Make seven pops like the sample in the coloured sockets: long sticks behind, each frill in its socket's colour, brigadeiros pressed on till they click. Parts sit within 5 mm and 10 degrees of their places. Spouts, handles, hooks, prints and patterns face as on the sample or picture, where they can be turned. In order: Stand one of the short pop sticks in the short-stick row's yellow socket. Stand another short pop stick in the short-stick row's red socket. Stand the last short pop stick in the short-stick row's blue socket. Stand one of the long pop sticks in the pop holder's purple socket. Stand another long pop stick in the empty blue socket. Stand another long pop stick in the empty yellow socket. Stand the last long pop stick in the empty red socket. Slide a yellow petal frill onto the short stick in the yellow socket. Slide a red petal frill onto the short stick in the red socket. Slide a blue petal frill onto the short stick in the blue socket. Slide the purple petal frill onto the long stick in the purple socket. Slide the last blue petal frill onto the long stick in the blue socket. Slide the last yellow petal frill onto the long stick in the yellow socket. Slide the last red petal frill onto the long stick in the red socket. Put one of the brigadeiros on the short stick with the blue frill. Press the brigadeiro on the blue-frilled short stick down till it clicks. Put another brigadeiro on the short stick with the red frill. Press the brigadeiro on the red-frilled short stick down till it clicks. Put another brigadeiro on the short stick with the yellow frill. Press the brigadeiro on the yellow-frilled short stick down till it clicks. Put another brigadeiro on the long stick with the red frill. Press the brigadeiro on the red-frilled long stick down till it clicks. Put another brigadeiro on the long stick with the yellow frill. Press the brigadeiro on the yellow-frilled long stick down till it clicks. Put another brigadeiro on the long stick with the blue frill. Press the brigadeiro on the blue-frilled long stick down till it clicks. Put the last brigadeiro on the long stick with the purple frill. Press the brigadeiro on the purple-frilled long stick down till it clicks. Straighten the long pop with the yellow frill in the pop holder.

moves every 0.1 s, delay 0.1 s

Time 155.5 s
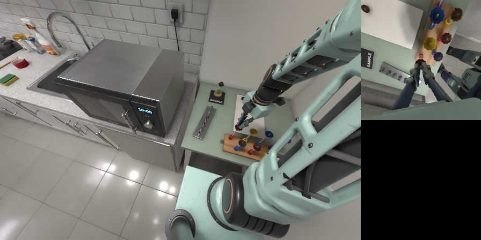C558 R571635330501600501528501404009e543501276

R500502499
R500495500499500500500
R503483504
R507476509500500500529
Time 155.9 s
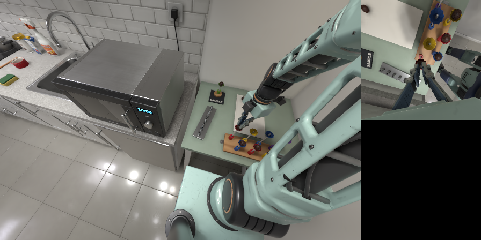C558 R570633330501600500528500404009e542501275

R517490520
R526508533
R530518538
R530519537
